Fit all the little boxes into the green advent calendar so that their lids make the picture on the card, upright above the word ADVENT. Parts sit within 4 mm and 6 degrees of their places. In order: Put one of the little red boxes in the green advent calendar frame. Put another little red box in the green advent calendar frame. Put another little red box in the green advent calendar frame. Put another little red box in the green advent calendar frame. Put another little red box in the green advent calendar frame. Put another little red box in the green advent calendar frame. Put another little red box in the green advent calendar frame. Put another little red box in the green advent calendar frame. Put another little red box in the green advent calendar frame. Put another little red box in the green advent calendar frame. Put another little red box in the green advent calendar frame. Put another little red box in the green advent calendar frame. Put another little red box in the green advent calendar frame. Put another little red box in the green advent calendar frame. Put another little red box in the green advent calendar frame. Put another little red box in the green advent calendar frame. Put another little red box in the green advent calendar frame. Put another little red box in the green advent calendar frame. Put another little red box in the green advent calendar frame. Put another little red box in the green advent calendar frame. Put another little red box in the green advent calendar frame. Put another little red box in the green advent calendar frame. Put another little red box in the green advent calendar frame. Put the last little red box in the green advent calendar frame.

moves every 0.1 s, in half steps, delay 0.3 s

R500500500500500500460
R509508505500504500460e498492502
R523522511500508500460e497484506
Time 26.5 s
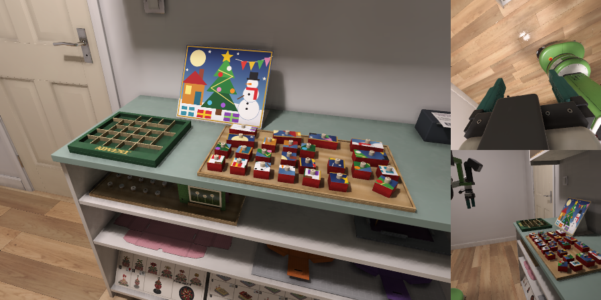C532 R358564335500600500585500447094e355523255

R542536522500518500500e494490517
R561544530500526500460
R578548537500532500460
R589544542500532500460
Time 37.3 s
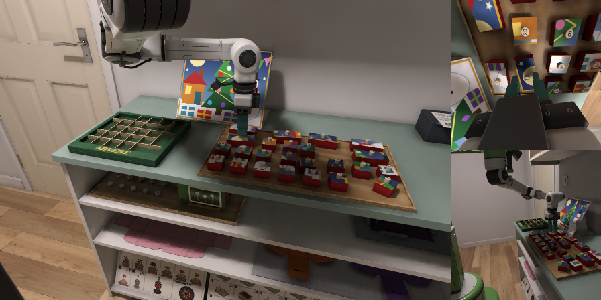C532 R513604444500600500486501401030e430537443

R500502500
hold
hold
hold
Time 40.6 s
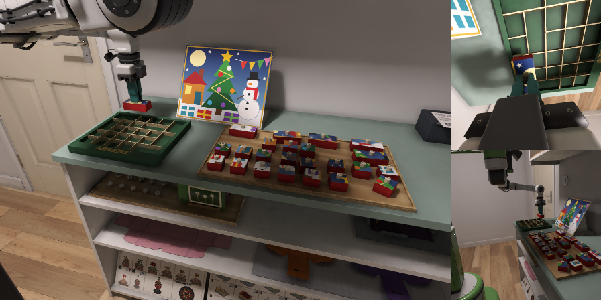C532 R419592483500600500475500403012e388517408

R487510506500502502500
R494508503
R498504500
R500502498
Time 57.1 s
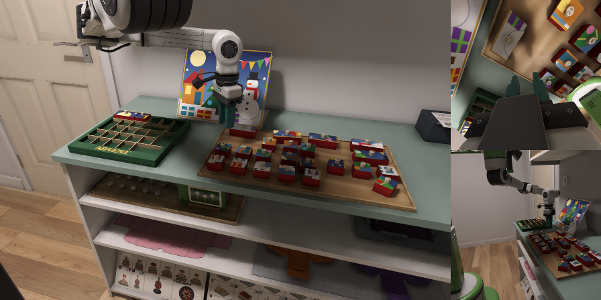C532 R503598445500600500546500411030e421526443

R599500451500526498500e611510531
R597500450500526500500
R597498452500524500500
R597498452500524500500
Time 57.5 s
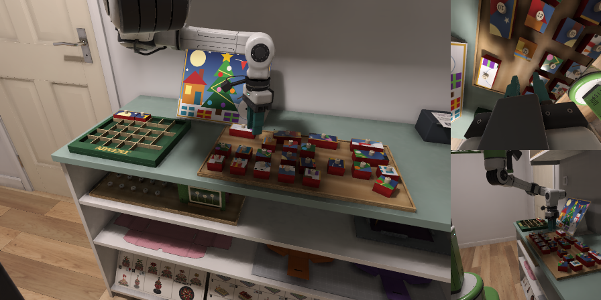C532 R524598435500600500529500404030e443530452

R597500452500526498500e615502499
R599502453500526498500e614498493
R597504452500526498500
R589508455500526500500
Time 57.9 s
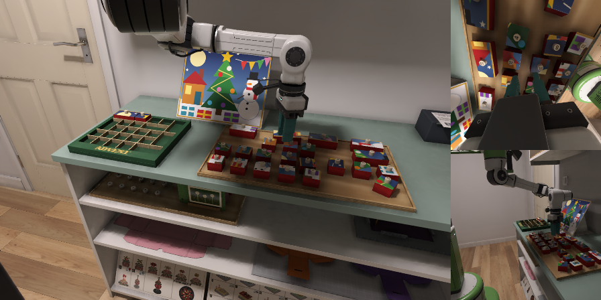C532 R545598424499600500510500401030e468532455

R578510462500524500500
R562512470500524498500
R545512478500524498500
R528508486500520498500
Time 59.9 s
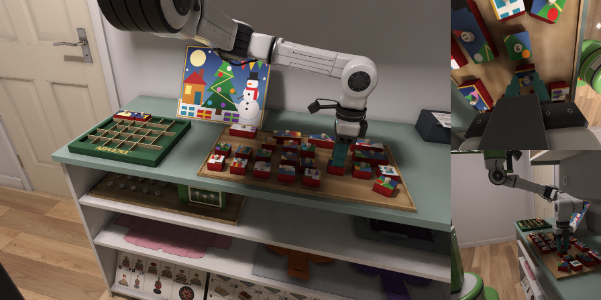C532 R576607408500600500470500405030e504535447

hold
hold
hold
R500484500
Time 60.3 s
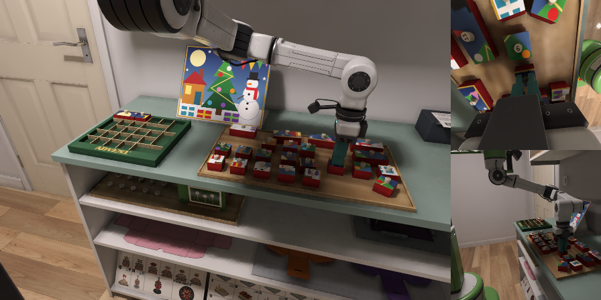C532 R576607408500600500470500405012e504535447

R500466500
R500450500500496500500
R496446499500490500500
R485452506500482500500e488474513
R470462514500476500500
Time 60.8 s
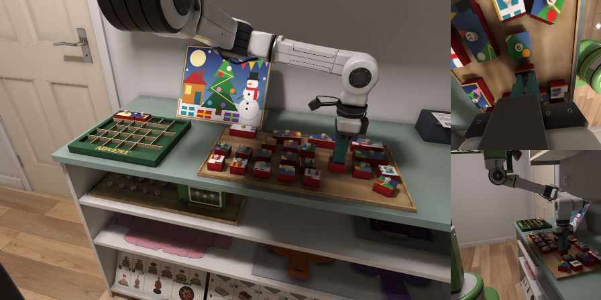C532 R576604409500600500470500405012e504534448

R448474525500474500500
R431486537500474500500
R416494543500472500500e404500524
R405498546500472502500e394498520
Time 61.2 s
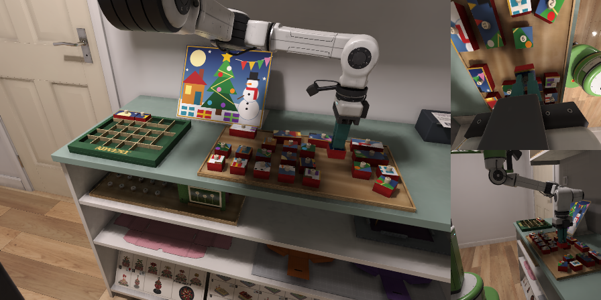C532 R573594410500600500482500402012e501529450

R403498550500474502500e387498513
R403500550500474502500e386500505
R403500548500474502500e385496499
R403500548500474500500e382494490
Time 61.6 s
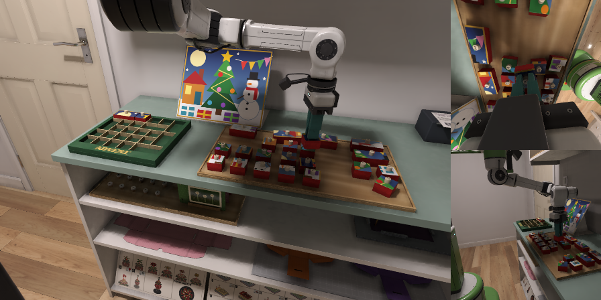C532 R556592419501600500502500400012e481529455

R403498550500474500500e381492482
R403500550500474502500e384494475
R403500550500472502500e391492467
R403500550500472500500e392490460
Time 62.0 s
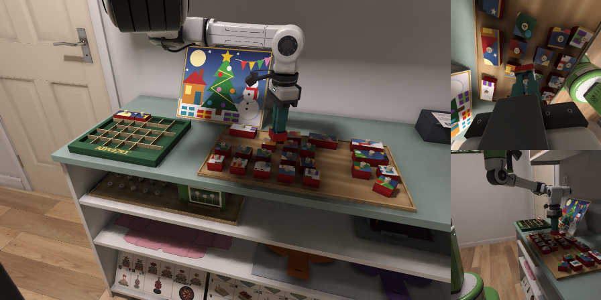C532 R535592430500600500521500402012e456528455

R403500548500474500500e397486454
R403500548500474502500e404484451
R403498550500474502500e414484448
R403500550500472500500e417486443
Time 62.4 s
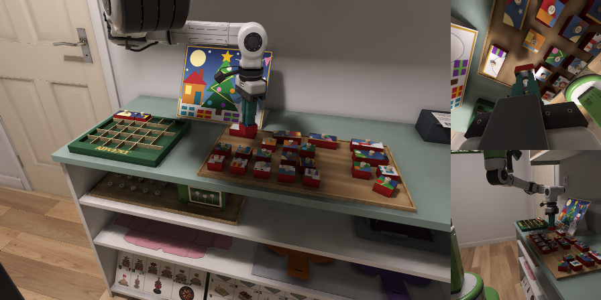C532 R514592440500600500541500409012e432527448

R403500550500472500500
R403498550500474500500
R403498550500474500500
R403500550502474502500
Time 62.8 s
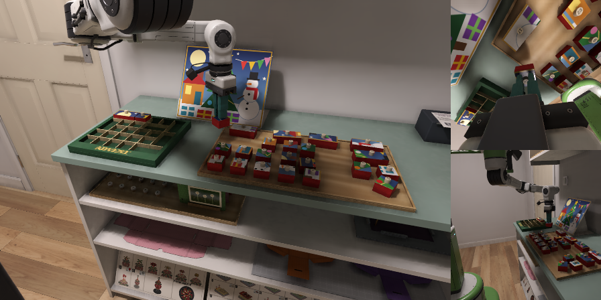C532 R493592451500600500558500419012e412523437

R403500550502472502500e456486452
R403500550500472500500e463486457
R403502550500474500500e469492460
R405504548500474500500e476494467
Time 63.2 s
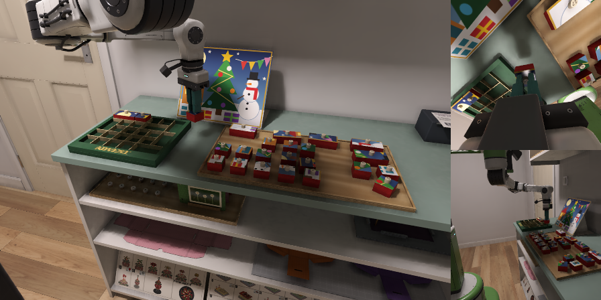C532 R472592462500600500573500431012e399522424

R411506545500472500500
R420508540502472502500
R439510530502474502500
R455510522500476500500
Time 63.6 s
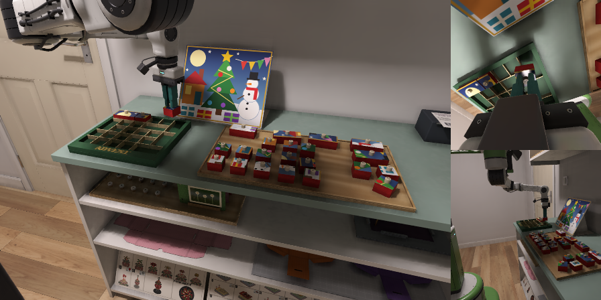C532 R451592473500600500585499447012e393520416

R472508514500480500500
R485504508500484500500
R496502503
R500502500
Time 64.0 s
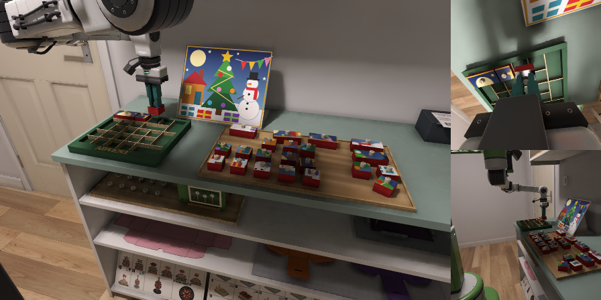C532 R437594480500600500594500465012e391521413

hold
hold
hold
R500510500
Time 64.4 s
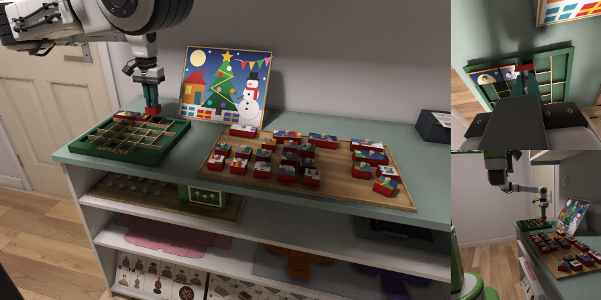C532 R435595481500600500596500472012e391522413

R500520498
R500526498
R500524500
R500524500e504506503
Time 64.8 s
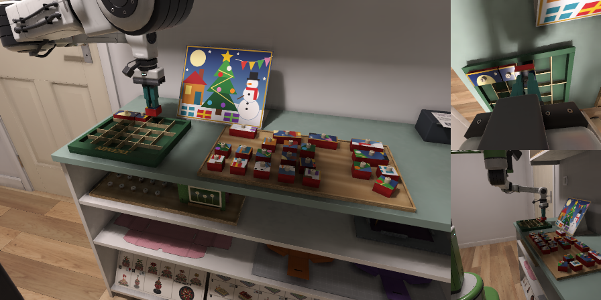C532 R435597481500600500596500472012e391523413

R500522500
R500520500
R500518500
R502520502502500500500
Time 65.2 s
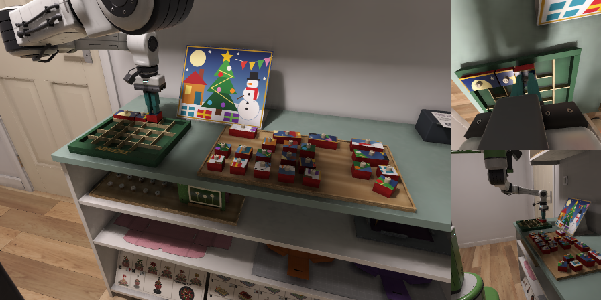C532 R436602481500600499596500472012e392525413

R502522502
R502522502
hold
hold
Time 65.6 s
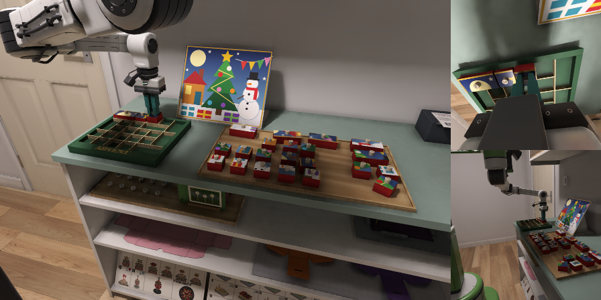C532 R435603480500600500596500472012e392526412

R502508502
R502494502
R502484502
R502478502
R500480500
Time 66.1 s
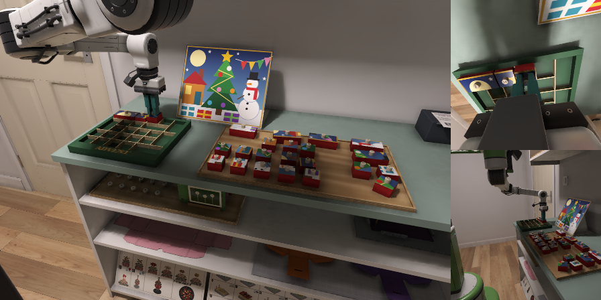C532 R435603480500600500596500472012e392526412

R500486500
R500490500
R500494500
hold
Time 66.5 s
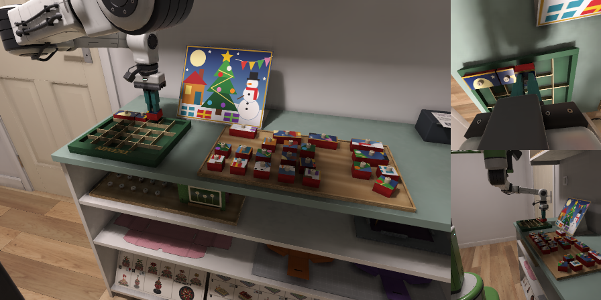C532 R436600480500600500596500472012e392525412

hold
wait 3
R498500498494500501500
R499502496488498502500
R501508496
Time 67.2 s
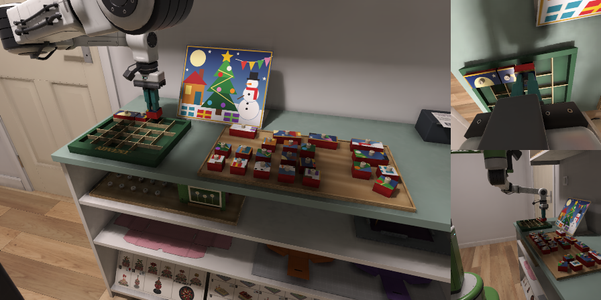C532 R436599480500600500596500472012e391524412

R501512496496500501500
R500516498
R500518500
R500518500e502504502
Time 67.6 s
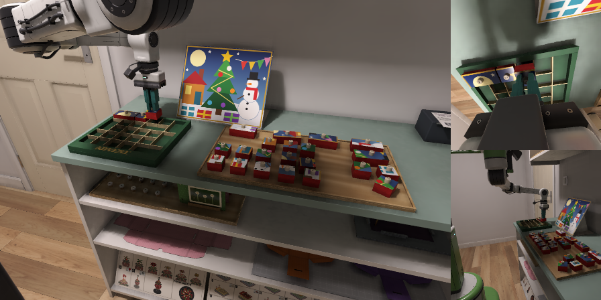C532 R435599480499600495596499473012e393524415

R500514500
R500512500
R500512500
R500510498
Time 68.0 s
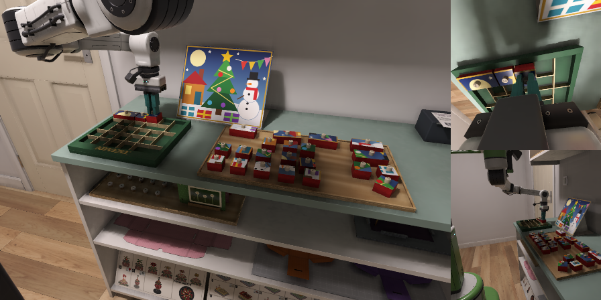C532 R435603480499600494596500472012e394525415

R500506498
R500502500
hold
hold
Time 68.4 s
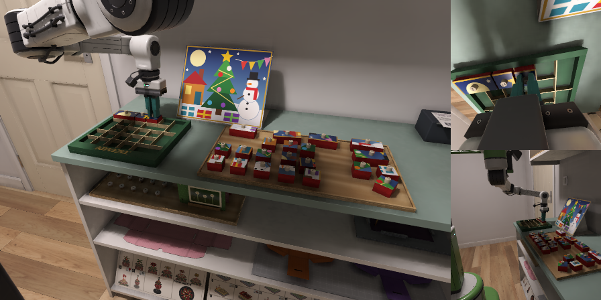C532 R435606480499600494596500472012e394527415

R500502500500500500510
R500502500500500500507
hold
hold
hold
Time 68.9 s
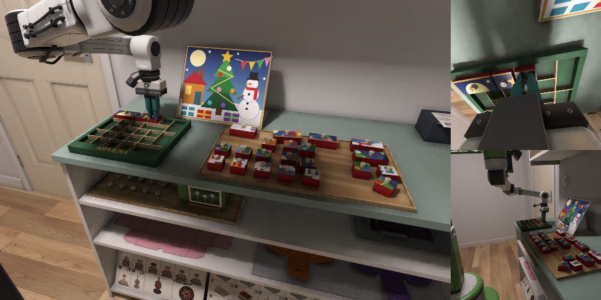C532 R435606480498600494596500472012e394527415

hold
R500492498500500500511
R500478498
R506468497500498500500
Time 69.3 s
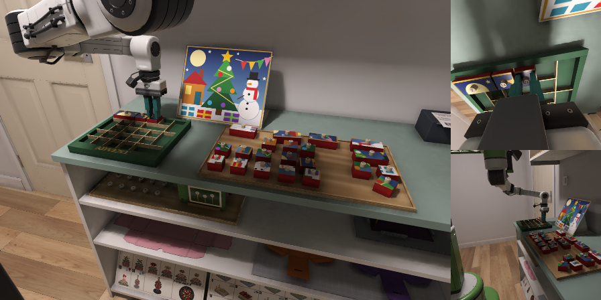C532 R435606480498600494596500472019e394527415

R522466489502498498500
R544470476502498498500
R563478464502498500500e501488506
R580488456502498500500
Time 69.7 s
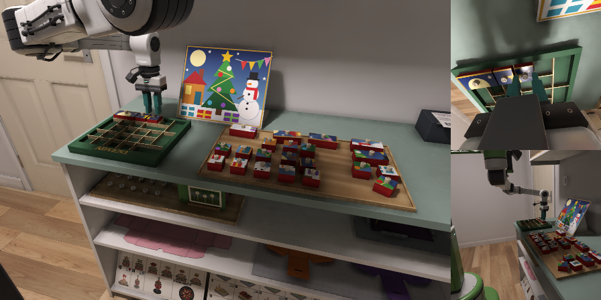C532 R436602479499600494596500473030e393525415

R590496447
R596500442500498498500
R598500442502498498500e526514530
R598500444502498500500
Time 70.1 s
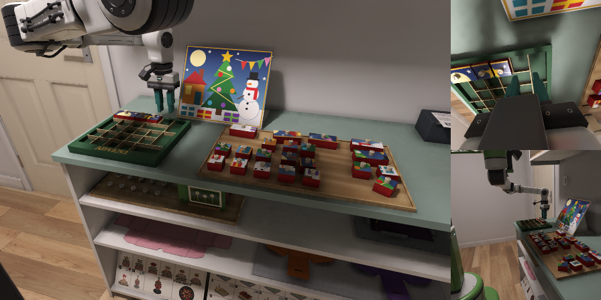C532 R451598471499600496597500474030e393523416

R598498444502498500500
R598500442
R598500442500498498500e554524548
R598498442502496498500
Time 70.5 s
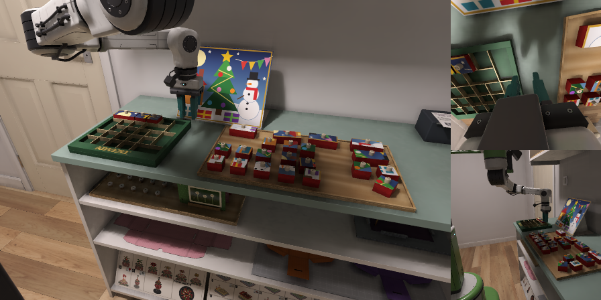C532 R472598459499600497597500476030e398527421

R598498442
R598500444
R598500444502498500500e590530550
R598500442e599528547
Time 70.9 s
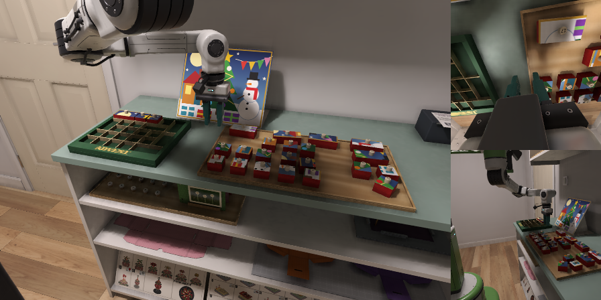C532 R493598446500600499598500478030e410532431

R598500442500498498500e603528542
R598500442
R598498442500498500500
R598500442500498500500
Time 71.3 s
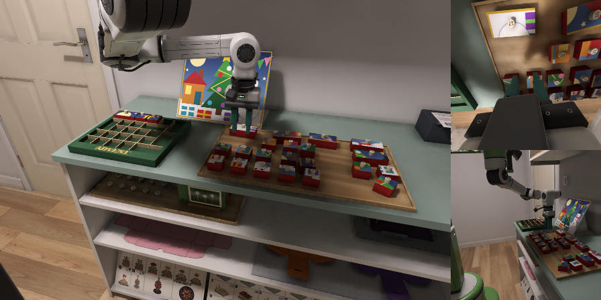C532 R514598434499600500598501479030e429539442

R598502442e619520512
R594506446500498498500e613516503
R585510449e601516495
R570512459500498500500e584514491
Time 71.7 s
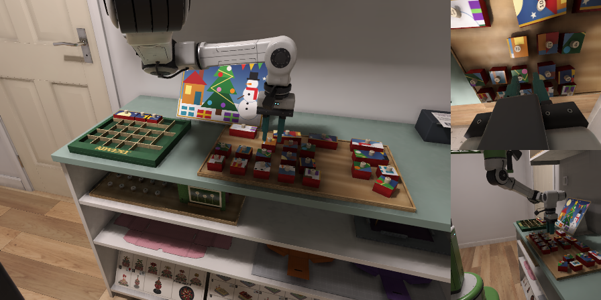C532 R535598422500600500598500481030e454545448

R555512469500498500500e562510490
R537510479500498498500
R520508488500498498500
R509506495
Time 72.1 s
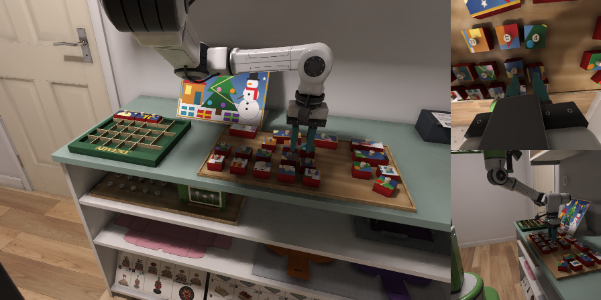C532 R552600412499600500598501482030e476549447

hold
hold
R500500500
hold
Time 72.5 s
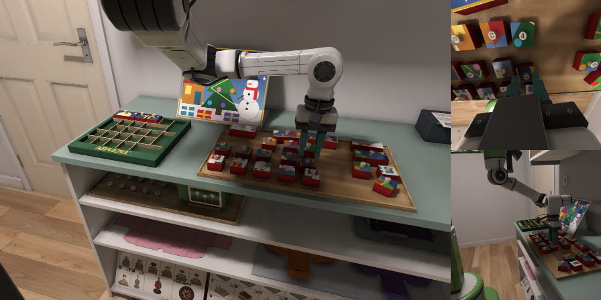C532 R556602409500600500599500483030e482550446

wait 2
R500514498
R499526496
R499524496
R500514498500500500470
R500508500
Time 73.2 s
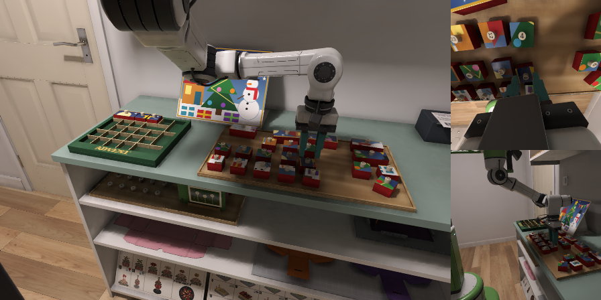C532 R556603409500600500599500483030e482551445

R500504500
hold
hold
hold
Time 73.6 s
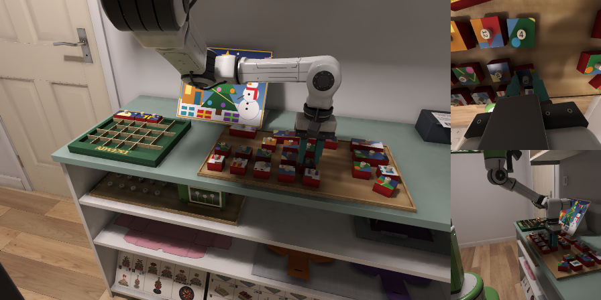C532 R556607409500600500599500483030e481553444

hold
hold
hold
R500482500
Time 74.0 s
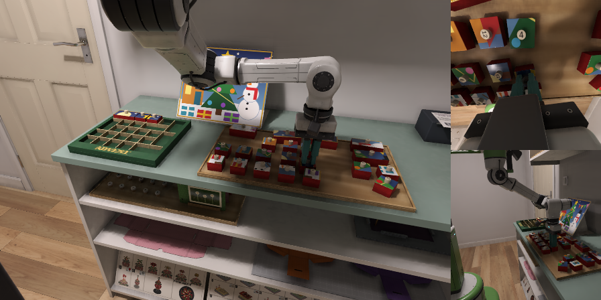C532 R556607409500600500599500483012e481553444

R500466500500502500500
R500452500500506500500e510474515
R498446502500512500500
R485452508500522500500
R469462518500530500500
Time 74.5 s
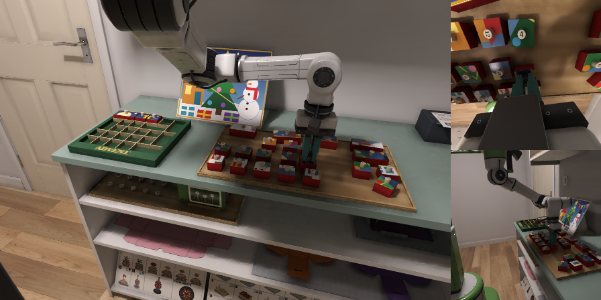C532 R556604409500600500598500482012e482551445

R449474532500534500500
R430484543500536500500e417470517
R414494553500534500500e395468512
R406498558500534502500
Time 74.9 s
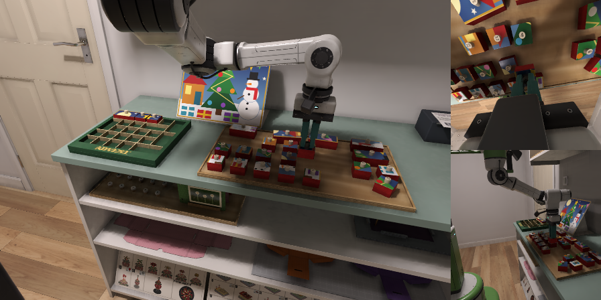C532 R553594411500600500595500468012e480545449

R403500560500534502500
R401498560500536500500
R401500560500536500500e380460478
R401500560500534502500e387456473
